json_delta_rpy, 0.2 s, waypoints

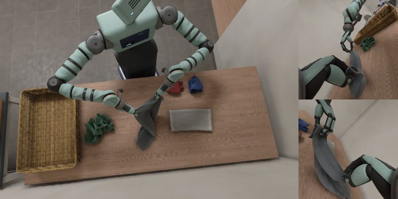R 517 -182 172, 26 17 -95, 79 53 31, 3, tips 13 34 103, 16 50 105, 3 50 105. L 477 -7 174, 15 -27 -95, -44 84 -31, 2, tips 13 -35 103, 17 -51 105, 4 -50 105. Base. Camera 664 -137 1186, -18 7 -98, 41 91 -1

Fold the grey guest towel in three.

{"right": {"position": {"x": 1.3, "y": -4.4, "z": 25.7}, "rotation": {"roll": 0.4, "pitch": -0.4, "yaw": -0.3}, "grip": 0.00, "thumb": {"thumb_x": 2.0, "thumb_y": 14.4, "thumb_z": -5.9}, "index": {"index_x": 0.1, "index_y": -13.3, "index_z": -5.2}, "middle": {"middle_x": 0.4, "middle_y": -7.4, "middle_z": -3.4}}, "left": {"position": {"x": 8.8, "y": -0.1, "z": 26.8}, "rotation": {"roll": -3.5, "pitch": -1.6, "yaw": 1.0}, "grip": 0.00, "thumb": {"thumb_x": 2.1, "thumb_y": -14.2, "thumb_z": -6.1}, "index": {"index_x": 0.2, "index_y": 12.6, "index_z": -5.2}, "middle": {"middle_x": -0.3, "middle_y": 5.4, "middle_z": -3.3}}, "base": {"forward": 0.0, "left": 0.1, "turn_left": 0.0}}
